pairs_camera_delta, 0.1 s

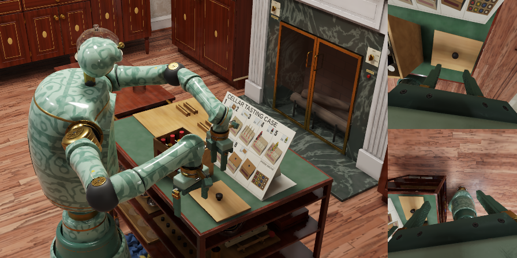R -8 231 1622, 0 86 52, -69 37 -62, 110. L 92 129 1953, -1 85 52, 52 45 -72, 52. Base. Camera 2072, 0 -86 -51

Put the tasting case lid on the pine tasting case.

R: position x=+0 y=+0 z=+0 | L: position x=+3 y=+33 z=+10 rotation rx=-0.4 ry=+0.2 rz=-0.4 | base forward=+0 left=+0 turn_left=+0.0
